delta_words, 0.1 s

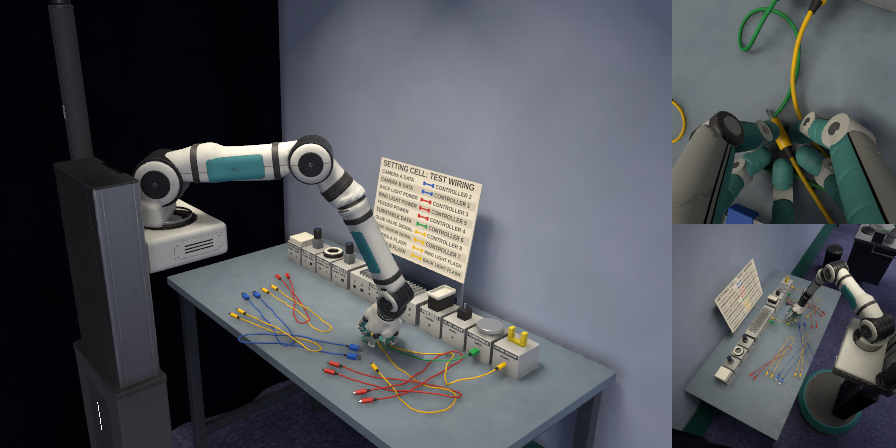R 110 907 1573, -16 79 59, 20 61 -76, 22, tips 0 -20 147, 19 -6 146, 11 15 145, -11 14 146, -19 -6 146. Base. Camera 1748, 0 34 94, 100 0 0

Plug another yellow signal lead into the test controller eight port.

R left 1 down 4 away 1 tipaway 0 open 3i500500500m501502502r500502500l500500500 B500500500
